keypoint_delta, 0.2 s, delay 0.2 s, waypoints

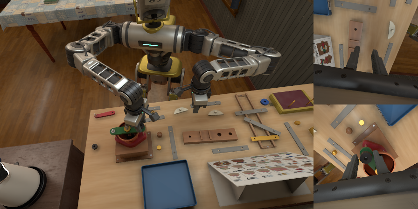R -93 618 330, 3 100 -2, -35 -1 -94, 36. L 138 606 406, 0 100 0, -1 0 100, 29. Base. Camera 827, -4 82 57, 100 4 0

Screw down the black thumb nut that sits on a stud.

R504506498491500506493501505 L500500501499500498499500498 B500500500
